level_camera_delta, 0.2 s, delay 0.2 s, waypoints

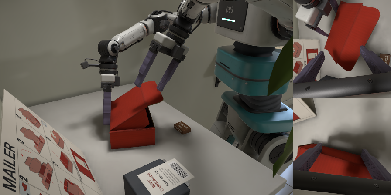R -158 403 673, -6 95 -31, -18 29 94, 110. L 8 261 645, -47 88 -7, 68 41 61, 100. Base. Camera 1256, -1 43 90, 100 2 0

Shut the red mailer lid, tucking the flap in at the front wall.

R506501498500498499501 L490522494498498509499 B500500500
